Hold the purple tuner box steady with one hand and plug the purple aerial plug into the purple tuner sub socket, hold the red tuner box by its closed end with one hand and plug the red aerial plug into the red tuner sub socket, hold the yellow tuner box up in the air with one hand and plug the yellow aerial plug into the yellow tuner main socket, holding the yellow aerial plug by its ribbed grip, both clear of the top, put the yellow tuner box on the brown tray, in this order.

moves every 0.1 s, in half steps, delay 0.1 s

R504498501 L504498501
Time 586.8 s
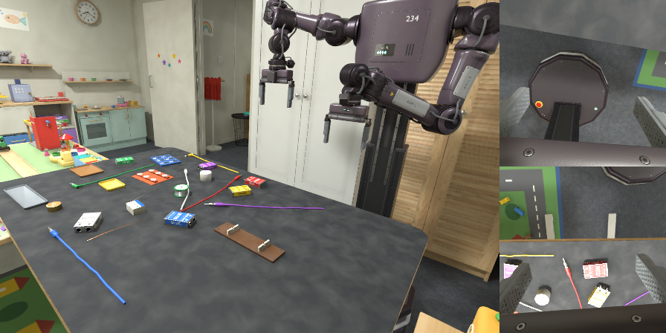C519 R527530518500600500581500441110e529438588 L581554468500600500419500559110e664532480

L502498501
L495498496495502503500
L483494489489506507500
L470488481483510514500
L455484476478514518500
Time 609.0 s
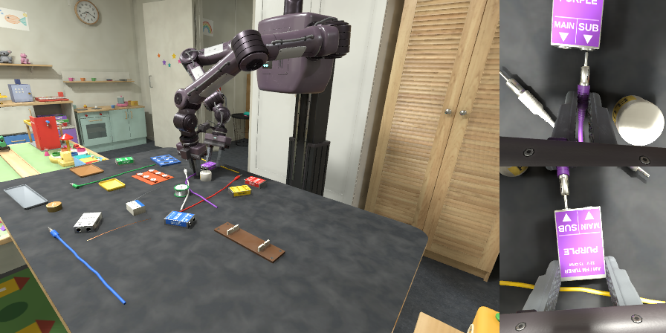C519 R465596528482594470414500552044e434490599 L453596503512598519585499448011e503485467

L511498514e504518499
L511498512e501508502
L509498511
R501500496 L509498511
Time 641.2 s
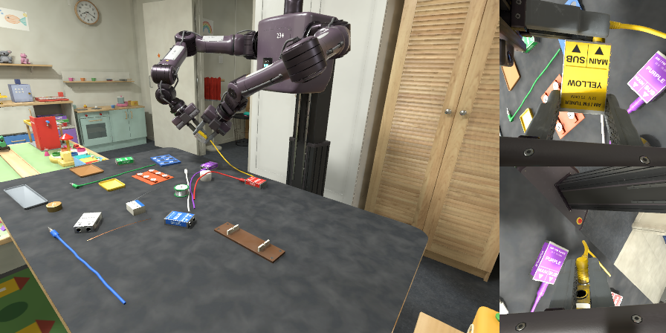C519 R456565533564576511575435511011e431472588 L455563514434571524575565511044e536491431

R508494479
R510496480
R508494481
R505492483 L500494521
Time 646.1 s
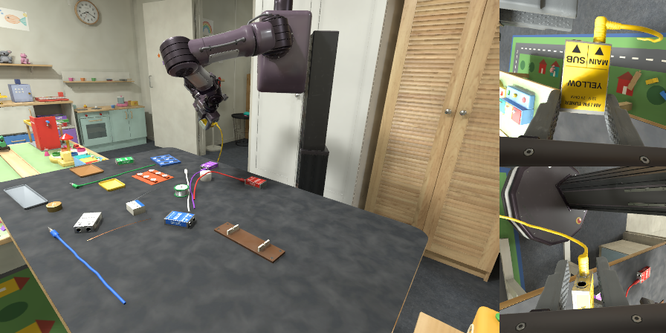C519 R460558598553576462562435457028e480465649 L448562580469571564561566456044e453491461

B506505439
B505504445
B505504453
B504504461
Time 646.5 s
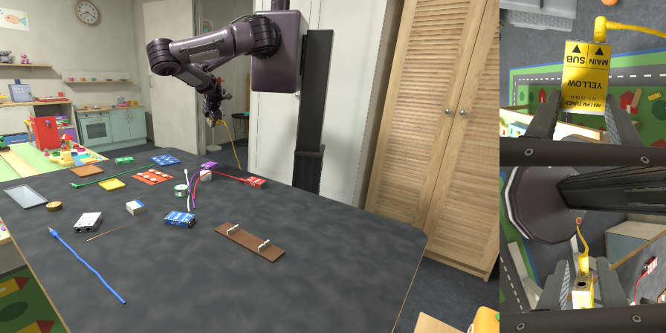C519 R469558611546576453554435446028e499465658 L454562595481571568552566446044e436491479

B503503470
B502502479
L501498496 B501501488
hold
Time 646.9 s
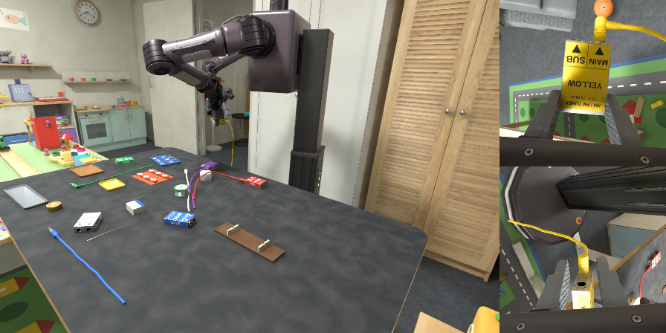C519 R474558616541576450549435442028e509465660 L458562602487571569547566442044e429491488

hold
hold
hold
hold
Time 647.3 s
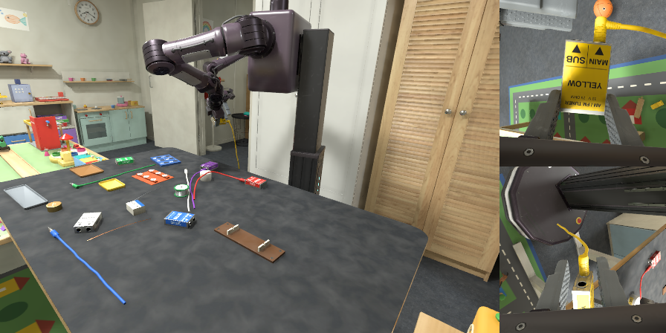C519 R474558617541576450549435442028e510465660 L458562602487571570547566441044e429491489

hold
hold
hold
hold
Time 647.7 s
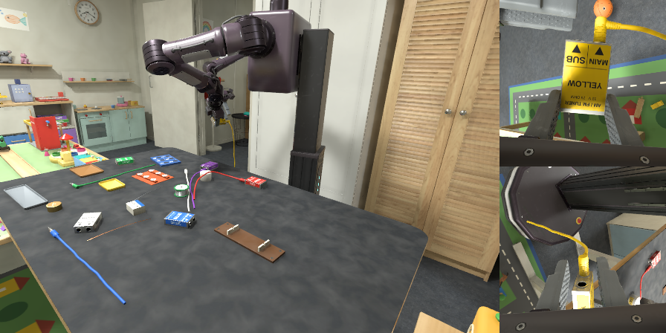C519 R474558617541576450549435442028e510465660 L458562602487571570547566441044e429491489

hold
hold
hold
hold
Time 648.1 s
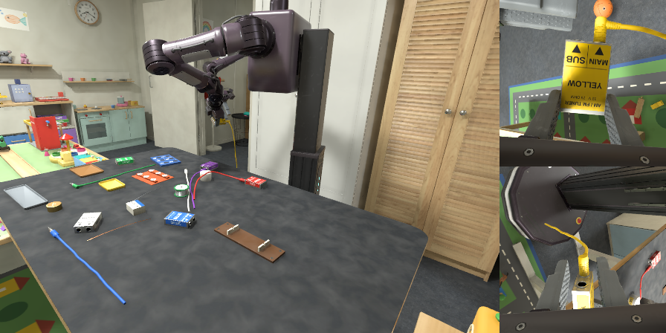C519 R474558617541576450549435442028e510465660 L458562602487571570547566441044e429491489

hold
hold
hold
hold
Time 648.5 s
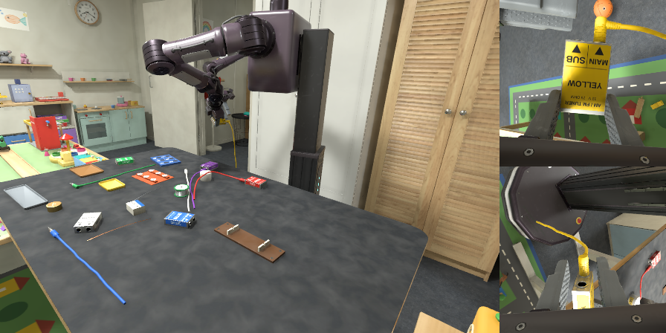C519 R474558617541576450549435442028e510465660 L458562602487571570547566441044e429491489

hold
hold
hold
hold
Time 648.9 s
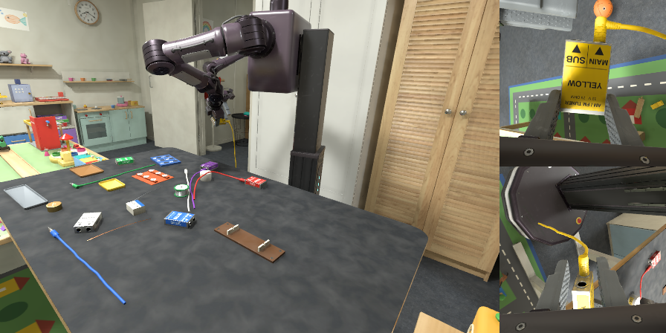C519 R474558617541576450549435442028e510465660 L458562602487571570547566441044e429491489

hold
hold
hold
hold
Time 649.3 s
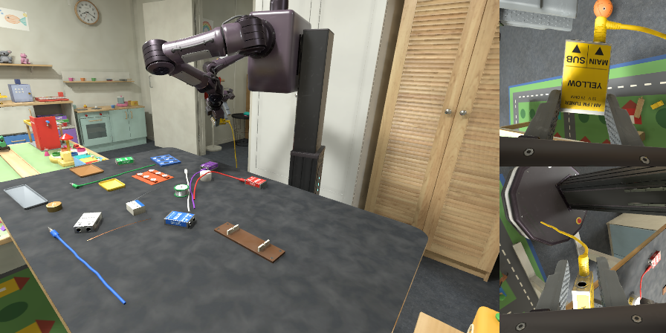C519 R474558617541576450549435442028e510465660 L458562602487571570547566441044e429491489

hold
hold
hold
hold
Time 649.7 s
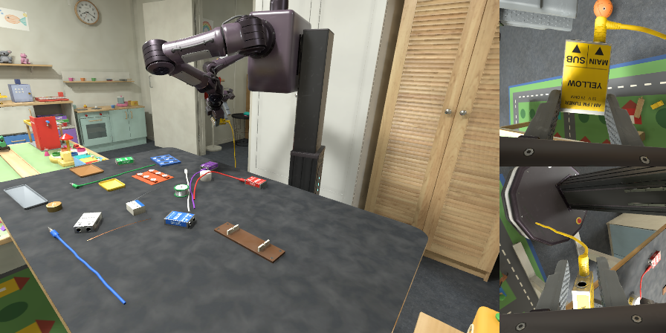C519 R474558617541576450549435442028e510465660 L458562602487571570547566441044e429491489

hold
hold
hold
hold
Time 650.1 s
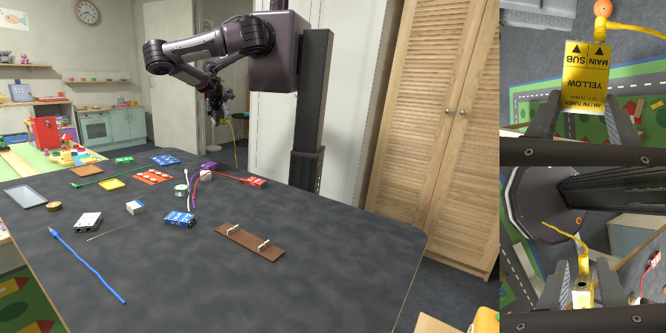C519 R474558617541576450549435442028e510465660 L458562602487571570547566441044e429491489

hold
hold
hold
hold
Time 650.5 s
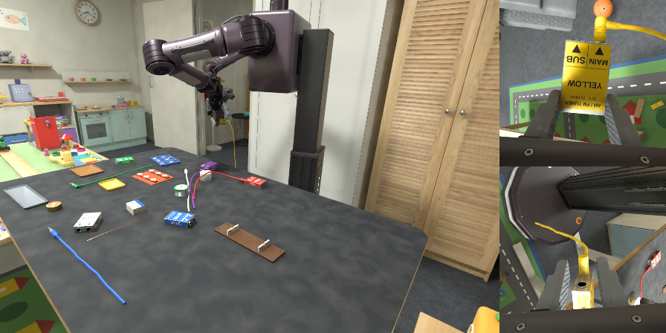C519 R474558617541576450549435442028e510465660 L458562602487571570547566441044e429491489

R504504516507500506540 L493500488501498498500
R506512537515502513540 L480500477499494496500
R510520565529504523540 L460502459497488489500
R512524585537504530540 L442506441496482484500
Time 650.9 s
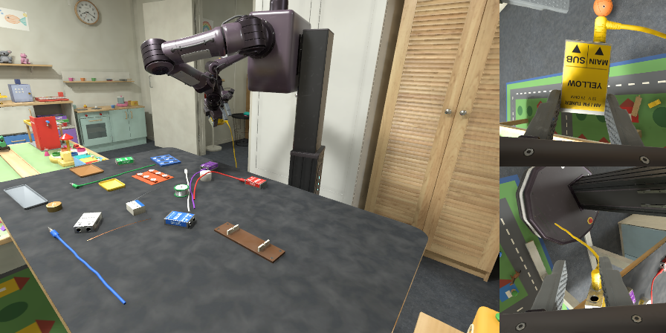C519 R474560623535582456552443436041e513465662 L455562599487572569551564443044e429490486

R511518570531502524540 L430508427495476482500e510482426
R506512542517500513540 L420508418496470478500e516478425
R501504517509500505533 L413510414495466475500e520480427
L411510413493466475500e521482435
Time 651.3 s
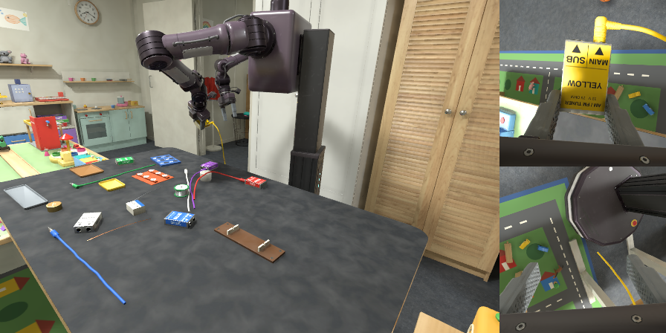C519 R476564636522593472558464427098e526463667 L438565582485576563571553453044e431487470

R501500498 L413510414493464475500e522484448
L415510414494460477500e521486456
L416508417494458477500
L416508417494458477500
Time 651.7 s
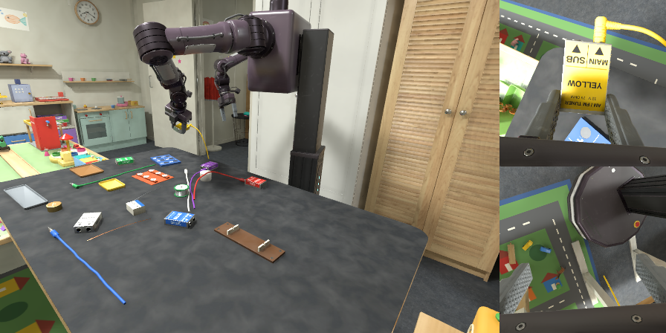C519 R476564636522594473558465427110e526463667 L419567564483582555590536475044e436483456

L414510416494456477500
L414510416494456479500
L415510414495454482500e505488491
R502498499 L416508417495454482500e501492498
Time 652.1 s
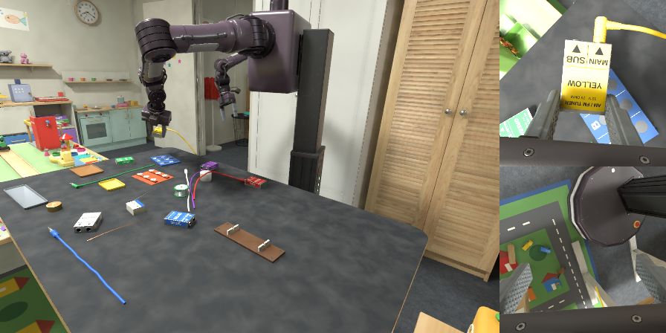C519 R476564636522594473558465427110e526463667 L399570545481587545598519506044e440481450

L416508417496454484500e497496503
L417510415496456484500e496502507
L414508416496456486500e495504511
L416510417497456489500e485504521
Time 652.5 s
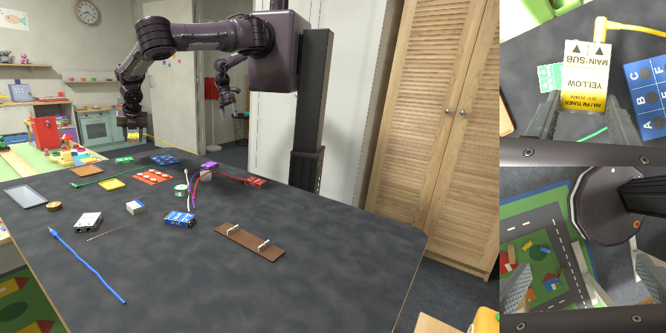C519 R476564636522594473558465427110e526463667 L380572526478591535592507539044e441480449

L416510417497458491500
L416508417496460493500
L418514419498462493500
L424526425497466495500
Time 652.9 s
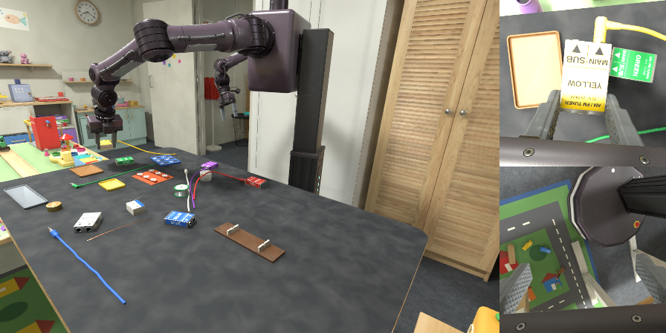C519 R476564636522594473558465427110e526463667 L360575508476594525575501566044e438481453

L449542447499476498500
L476554474498486499500
L494544492
L502526499499498502500
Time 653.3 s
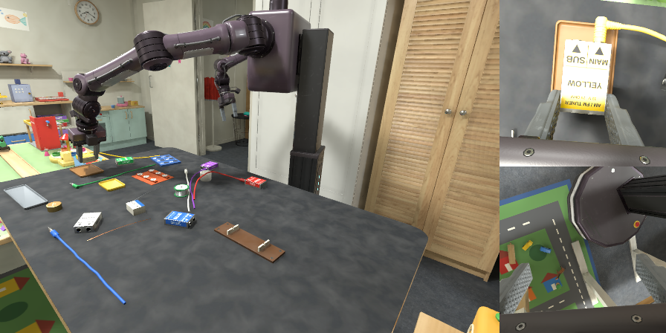C519 R476564636522594473558465427110e526463667 L350585498475595520563500577044e434487463

L504510499
L504502501
hold
hold
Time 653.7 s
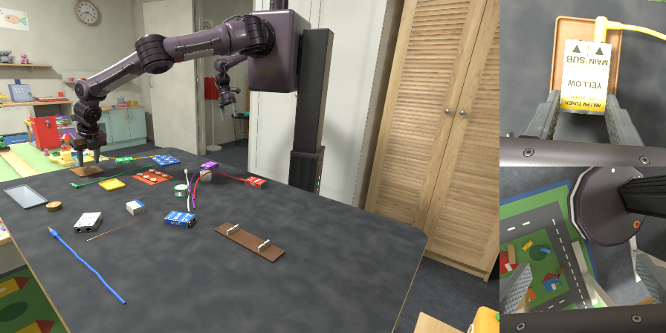C519 R476564636522594473558465426110e526463667 L350588498475595520563500578044e434489465

hold
hold
R504500501 L506494502
R505500504
L504496501
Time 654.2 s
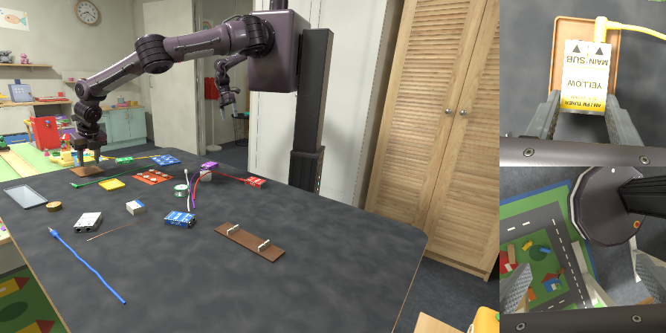C519 R476564636522594473558465427110e526463667 L350588498475595520563500578044e434489465

hold
hold
hold
L504506499
L505518497
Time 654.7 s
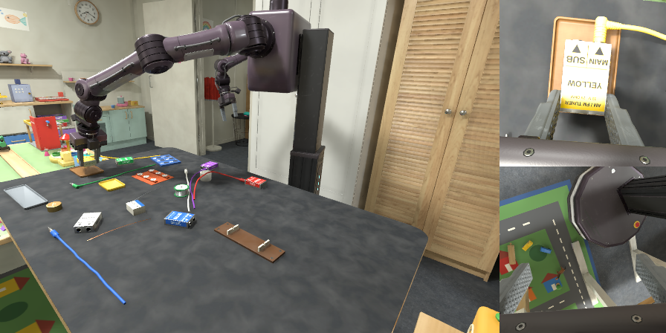C519 R476564637522594473558465427110e526463667 L350588499475595520563500578044e434489465

L503526497
L502528499
L504522499
L502510499
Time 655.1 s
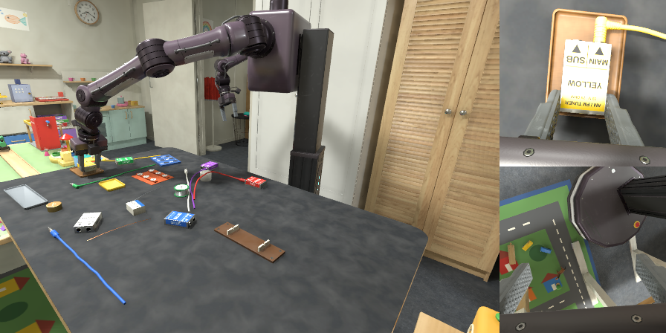C519 R476564637522594473558465427110e526463667 L350594498475595520563500578044e434492468

L504502501
hold
hold
hold
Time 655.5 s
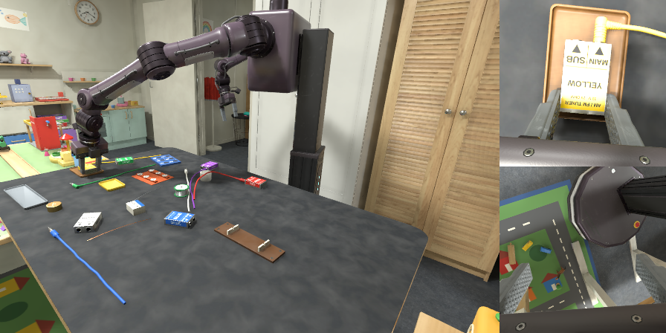C519 R476564637522594473558465427110e526463667 L350595498475595520563500578044e434493469

L502498499500500500510
hold
hold
hold
hold
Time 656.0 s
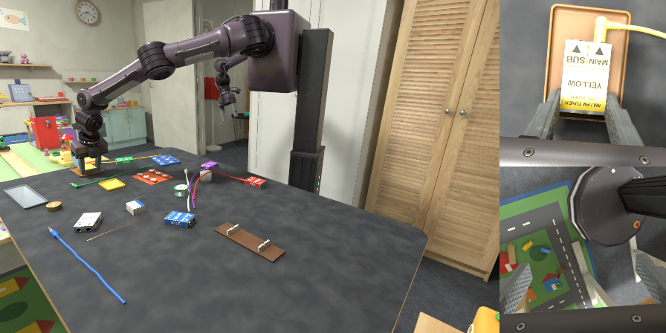C519 R476564637522594473558465427110e526463667 L350595498475595520563500578044e433494469

hold
L504490499
L507478498
L511456497502500501540e502472473
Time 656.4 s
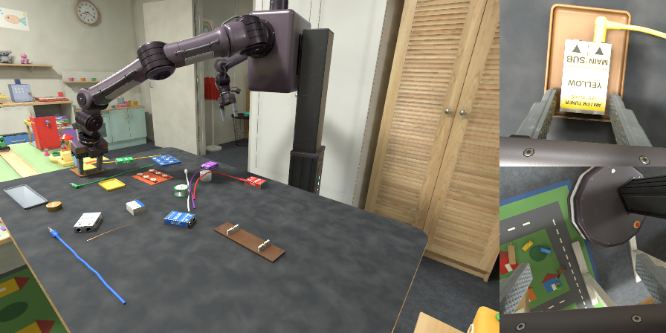C519 R476564637522594473558465427110e526463667 L350595498475595520563500578054e434493468

L517430492502500501540e507458456
L527410485500500500540e515452444
L542398479500500500527
L546404478
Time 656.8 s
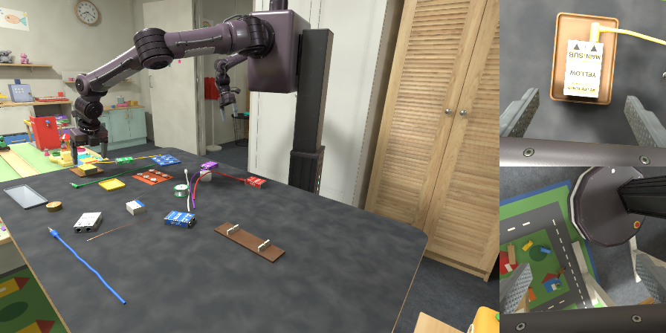C519 R476564637522594473558465427110e526463667 L354581496474594521563500578094e436484457

L541420481
L529442488
L519464493
L511480497
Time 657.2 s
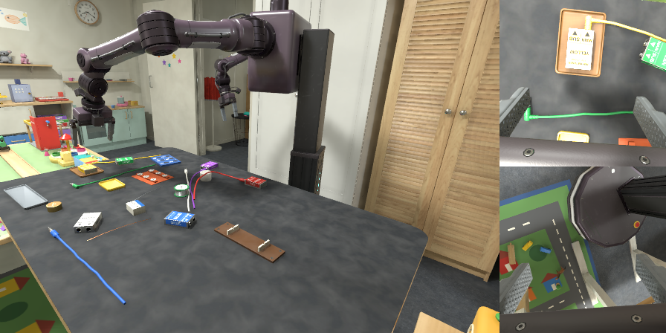C519 R476564637522594473558465427110e526463667 L362563492474594521563501578110e444477444

hold
hold
hold
hold
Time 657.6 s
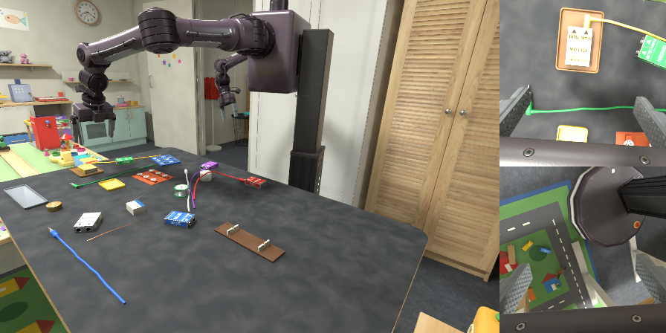C519 R476564637522594473558465427110e526463667 L363561491474594521563500578110e445476443

hold
hold
hold
hold
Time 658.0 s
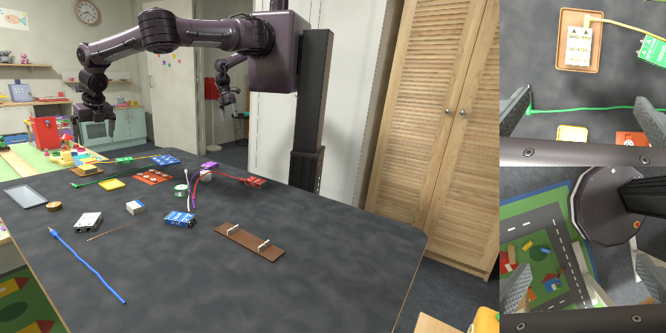C519 R476564637522594473558465427110e526463667 L363561491474594521563500578110e445476443

hold
hold
hold
hold
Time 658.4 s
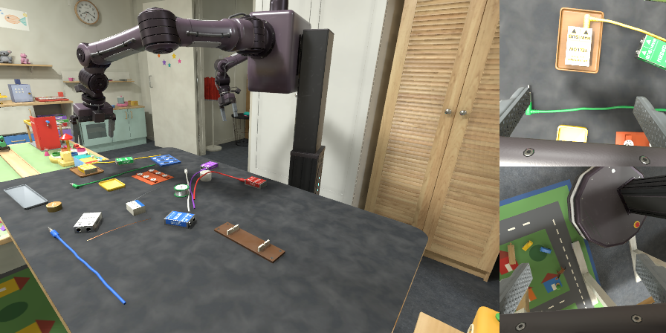C519 R476564637522594473558465427110e526463667 L363561491474594521563500578110e445476443

done
